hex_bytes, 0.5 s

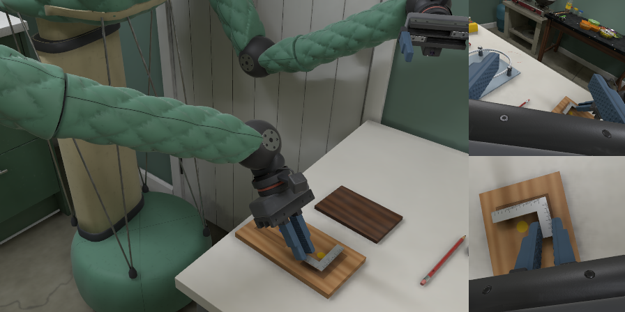R 122 607 604, 41 81 -42, -72 0 -70, 14. L 367 313 780, -17 15 -97, -99 -4 16, 110. Camera 646, 0 56 83, 100 0 0

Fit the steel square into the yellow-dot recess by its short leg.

7F181687E7D57CF83DEBA800800800800800800000
